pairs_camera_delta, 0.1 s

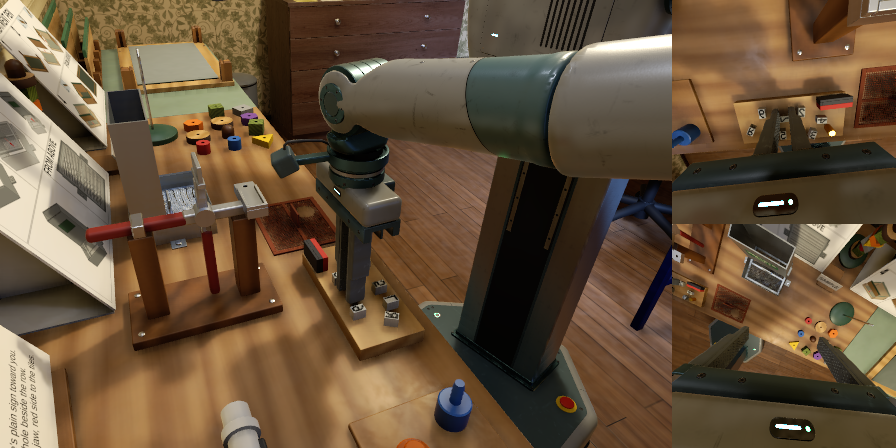R -228 -391 779, -2 84 55, -66 -43 62, 128. L 19 84 632, -2 84 55, -43 -50 75, 17. Base. Camera 452, 3 -84 -55

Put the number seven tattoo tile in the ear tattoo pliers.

R: position x=+0 y=+0 z=+0 | L: position x=+0 y=-5 z=-4 rotation rx=+0.0 ry=+0.5 rz=+0.2 grip=-17 | base forward=+0 left=+0 turn_left=+0.0
